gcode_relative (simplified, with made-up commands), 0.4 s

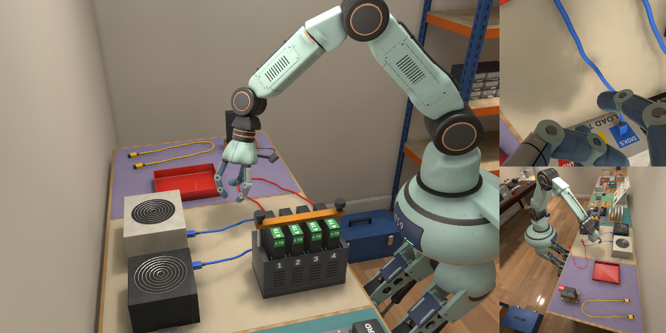R 523 -91 102, 24 27 -93, 59 72 36, 35, tips 0 28 103, 21 12 146, -21 12 147. Base. Camera 688 898 757, -18 -85 -49, -98 22 -2

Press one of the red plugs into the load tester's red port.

G91 G1 X-55.9 Y-41.3 Z-7.2 A-2.7 B2.0 C30.6 S35.7
